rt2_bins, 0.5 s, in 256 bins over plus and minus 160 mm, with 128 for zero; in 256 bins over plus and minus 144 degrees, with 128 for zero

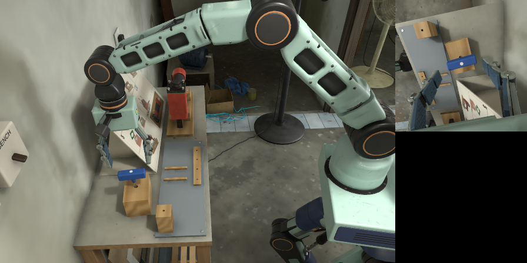R 619 68 184, 0 -1 -100, 96 28 0, 92. Base. Camera 293 633 783, 17 -75 -64, -98 -19 -4

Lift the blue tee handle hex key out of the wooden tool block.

0 129 130 119 127 128 129 86 128 128 128
